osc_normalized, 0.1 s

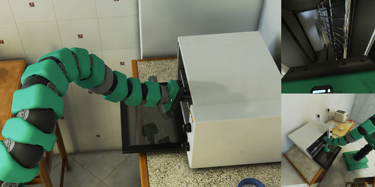R 780 -101 153, 76 -56 -33, -26 20 -95, 2. Camera -65 -616 1132, 52 49 -70, 66 -75 -4

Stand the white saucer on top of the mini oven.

[-0.041, 0.040, 0.010, 0.000, 0.000, 0.000, 1.00]
